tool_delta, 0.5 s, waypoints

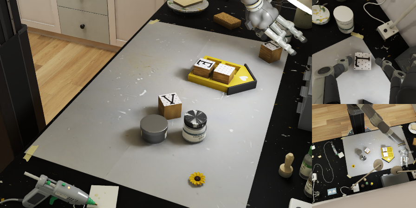R 444 696 1313, 54 82 19, 53 -15 -83, 66, tips 0 -46 176, 30 123 158, 0 43 178, -30 125 157. Base. Camera 782, 1 61 79, 100 -2 0

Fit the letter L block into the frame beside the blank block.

R484495525499500502501t500499500i500501499m500501500r500500501 B500500500
